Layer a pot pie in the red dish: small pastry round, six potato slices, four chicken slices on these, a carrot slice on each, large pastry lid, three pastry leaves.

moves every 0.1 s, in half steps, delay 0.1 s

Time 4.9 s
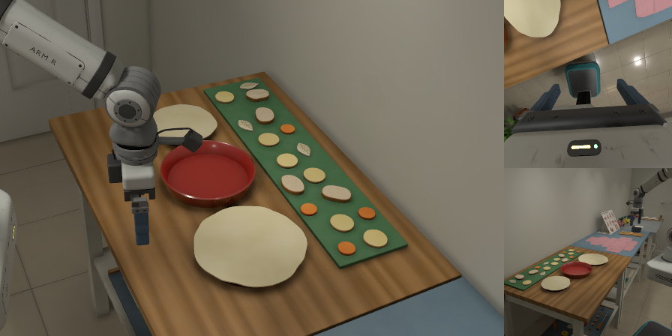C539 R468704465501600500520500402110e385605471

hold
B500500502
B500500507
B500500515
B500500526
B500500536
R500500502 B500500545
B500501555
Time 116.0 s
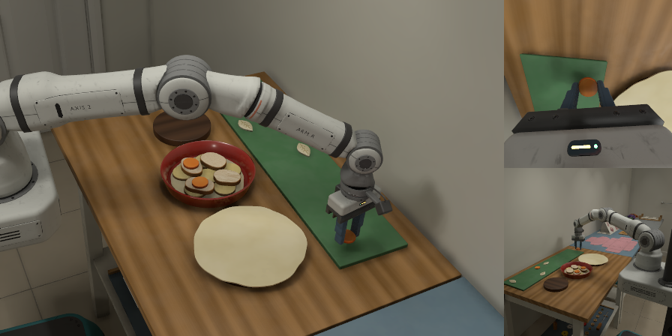C539 R567770533500600500420500440035e480680532

R415492574
R413500573500500500500
R413500575
R412500577
R415500576
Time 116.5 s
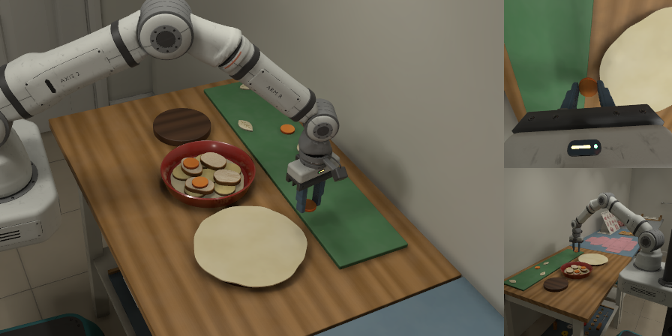C539 R545767552501600500420500440035e470656543

R415500576
R413500575
R413500575
R415500576
R415500576
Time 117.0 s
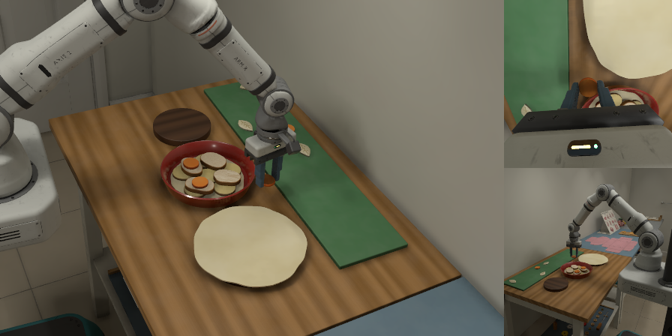C539 R522768572501600500420500440035e459644554

R415500576
R415500576
R415500574
R425500563
R442500550
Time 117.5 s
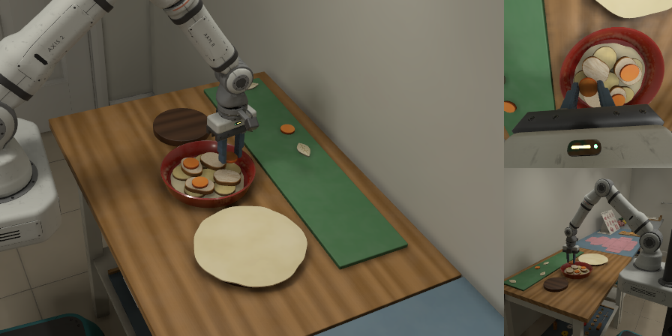C539 R502768591500600500420500440035e449637566

R468500529
R490500510
hold
R500500498500500500500
hold
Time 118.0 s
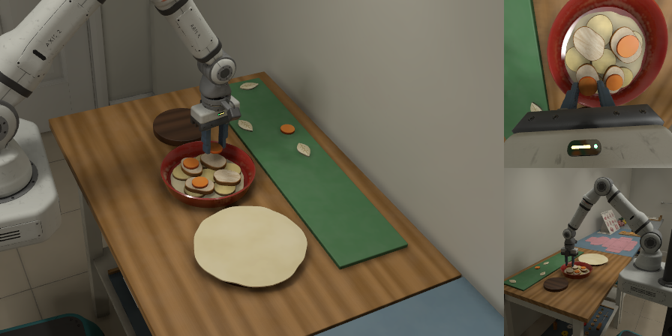C539 R492768600500600500420500440035e445636570

hold
R500518500
R500538500
R500540500
R500528500500500500509
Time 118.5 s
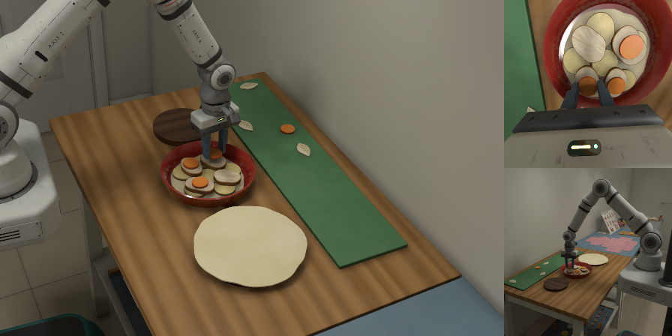C539 R492773600500600500420500440035e447638572

R500512500
R500504500
hold
hold
hold
R504466503
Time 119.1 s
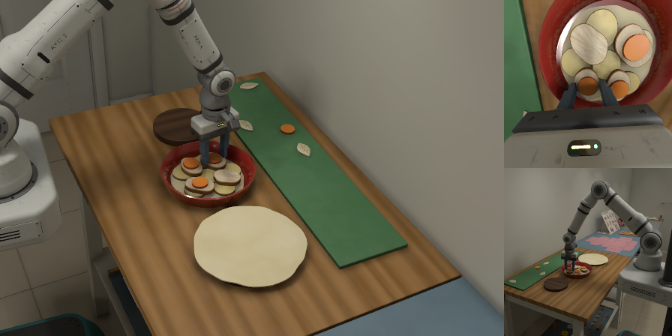C539 R492776600500600500420500440044e448641573

R512436510500498500505
R535442531498492498500
R559472552498486498500
R575498565498484500500
R579506568498484498500
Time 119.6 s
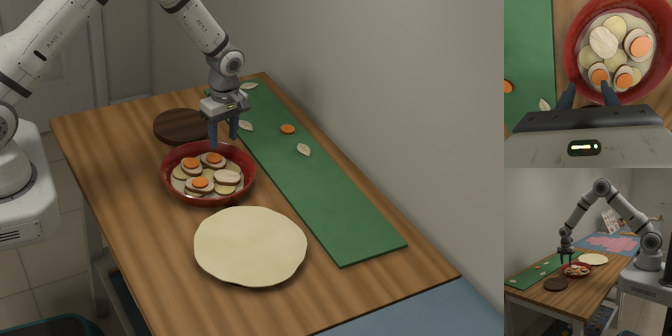C539 R499766606501600499424500436049e446639573

R579510568496482497500
R579510570496482497500
R579512570499484496500
R579510568499484496500
R579510568499484496500
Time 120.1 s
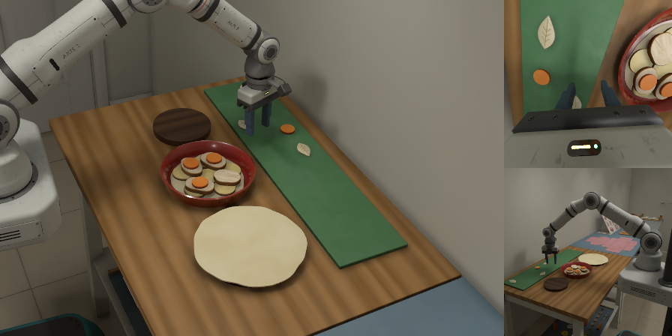C539 R520768624503600497434500424049e455657582

R579512568499484496500
R567510557500486498500
R553506544500488498500
R530502526
R510500510
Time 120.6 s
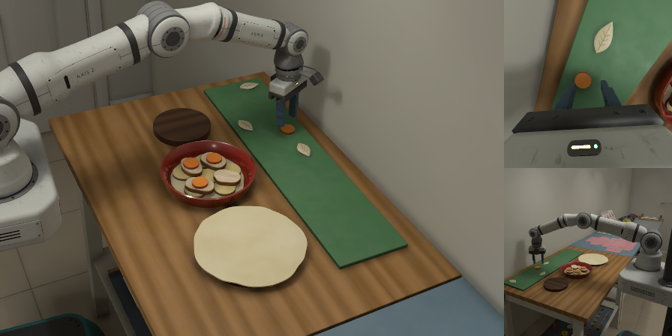C539 R537770638505600496444499417049e463687590

R502496500500500498500
hold
R500502500
R500518500
R498534500
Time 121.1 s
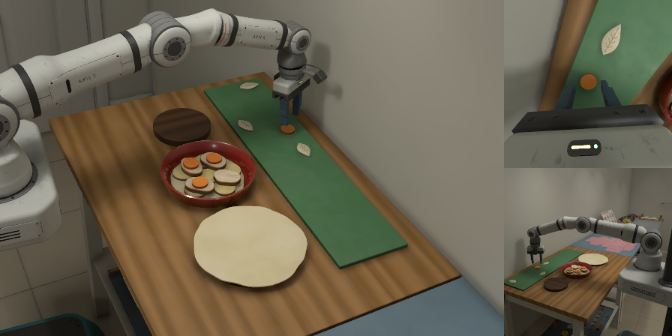C539 R540770641506600496446500416049e463691590

R498544500
R498540500
R500524498
hold
R500500498500500500488
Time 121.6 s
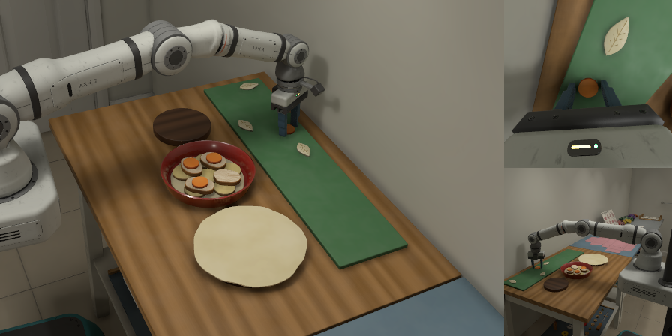C539 R539780641506600496446500416049e464696590

hold
hold
hold
hold
hold
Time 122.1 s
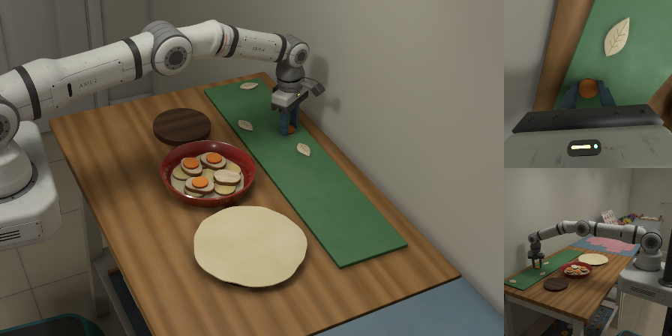C539 R540780640506600496446500416037e464696590

R500472500
R496446497
R484434477
R466444451
R454464428
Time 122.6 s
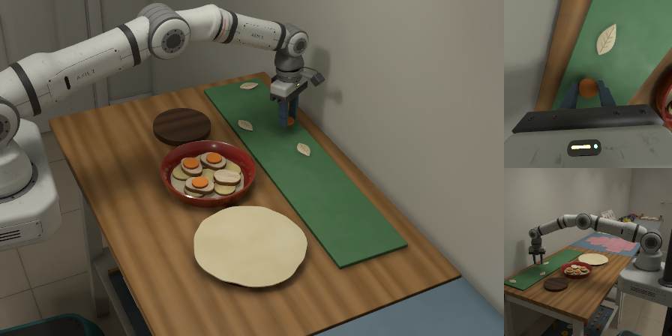C539 R538771639506600496446500416037e463685589

R444488418
R441500416
R441502414
R441500414
R443502414
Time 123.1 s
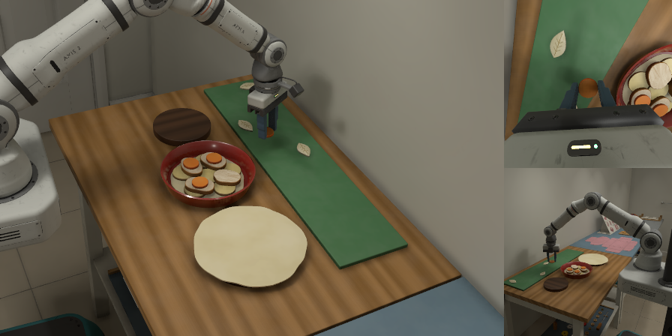C539 R524767618507600496446501416037e457656579

R442502416
R442500416
R443500414
R444500416
R452500430
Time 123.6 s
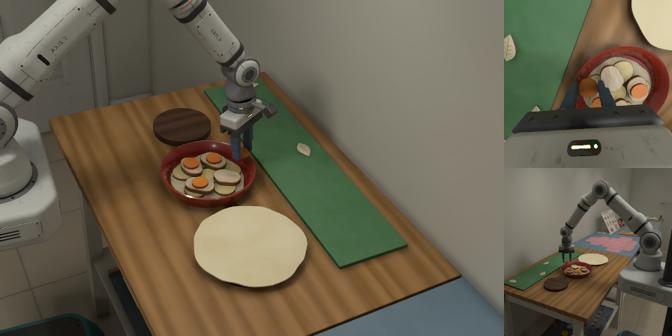C539 R507768593506600496446500416037e451641568

R463500446
R479500470
hold
hold
hold
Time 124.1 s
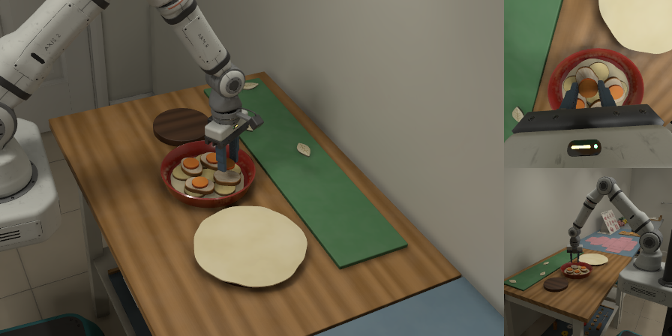C539 R501768584506600496446500416037e448635563

R500504500
R500520500
R500538500
R500538500
R498528500502500500507
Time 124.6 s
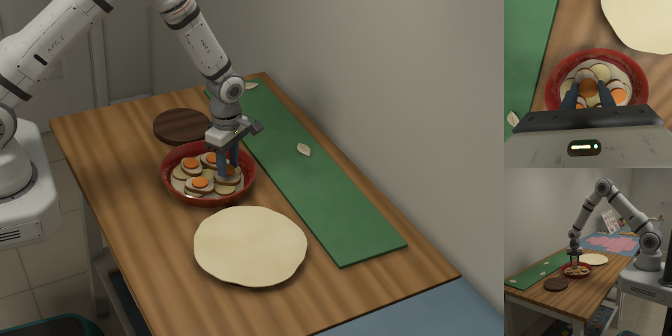C539 R501772584506600496446500416037e450638564

R500512500
R500504498
hold
R498500500
hold
hold
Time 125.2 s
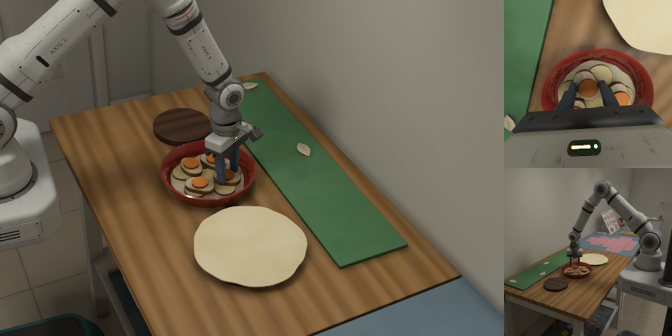C539 R501776584506600497446500416044e452640564

hold
R505464497496498501500
R510432492491498504484
R522434482482496511500
R532460471472496517500
R541482467468494520500
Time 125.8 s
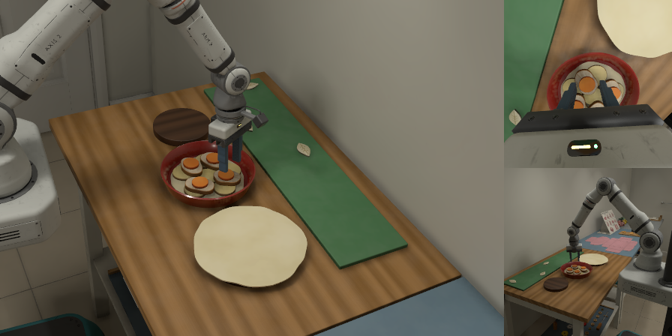C539 R502767582504600492447495415044e449636563

R539490467468494520500
R537492466468494520500
R539494467466494520500
R541498467466494520500
R543498465468494520500
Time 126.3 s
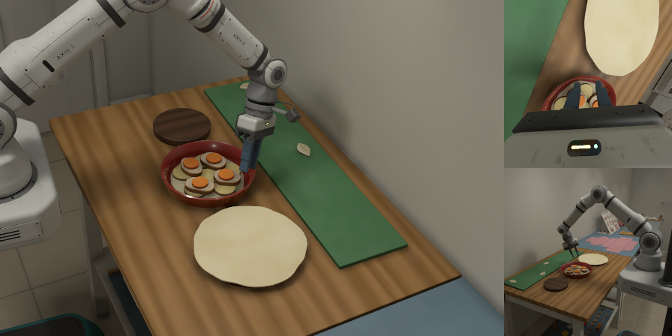C539 R512762574486592464455462419028e459649566

R548504462468492520500
R552512459468494518500
R552526463475496514500
R547532468484496509500
R528522479
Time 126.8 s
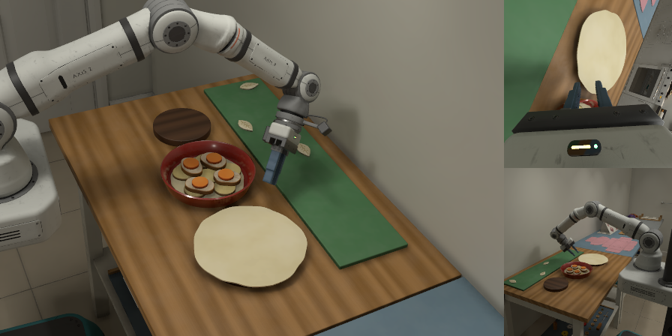C539 R525764564473575439469433432028e470672569

hold
R500500500
hold
hold
hold
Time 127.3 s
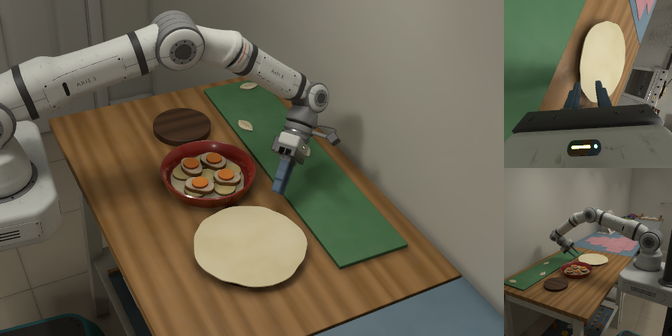C539 R530768560472571435472429435028e473679569

R496518497
R494538497
R493548495
R493542493
R492526486
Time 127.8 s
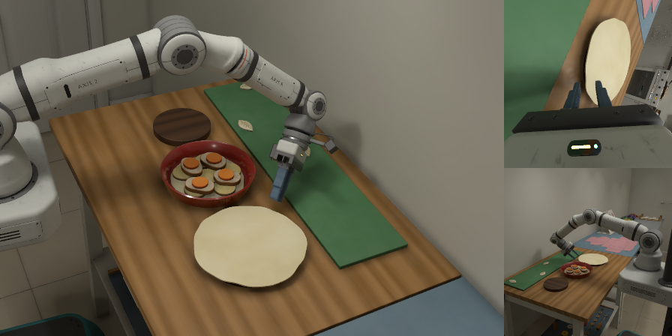C539 R529774560472571435472429435028e473683569

R491512482500500500496
R490504480
R492498480
R494490487
R499484496
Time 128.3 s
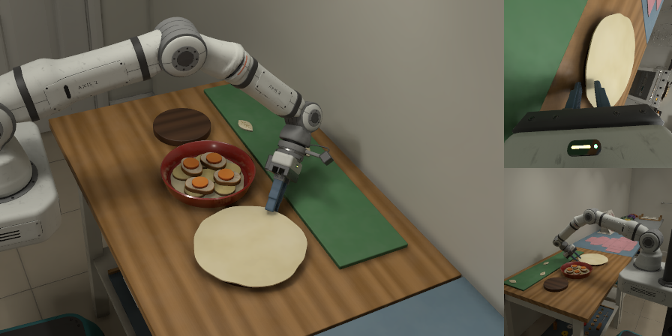C539 R527778555472571435472429435024e474682567

R500488500
hold
hold
R500498500500500500497
hold
hold
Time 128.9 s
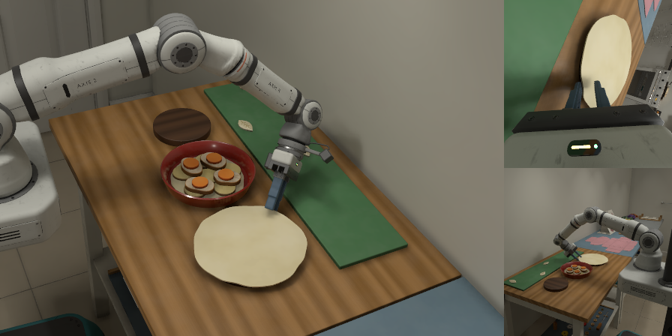C539 R527776555472571435472429435024e473680566

R500500500500500500497
hold
R500500500500500500497
hold
R498500500500500500497
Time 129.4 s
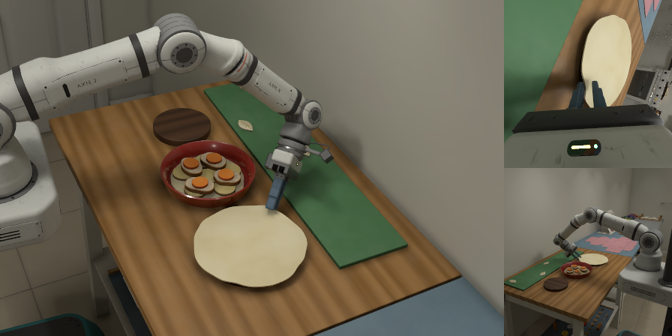C539 R527776555472571435472429435015e473680566

hold
R500498500500500500497
hold
R500500500500500500497
hold
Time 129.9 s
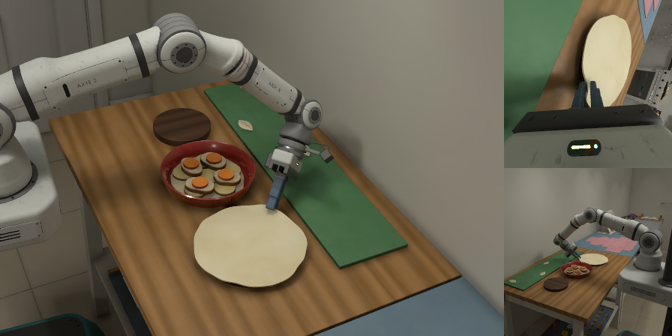C539 R527776555472571435472429435008e473680566

hold
hold
R500500500500500500497
hold
hold
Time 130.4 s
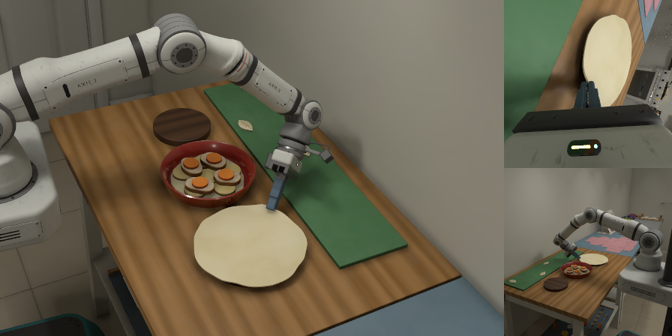C539 R527776555472571435472429435002e473680567

R498492498500500500507
R497482493
R496472489
R494466487
R493456484
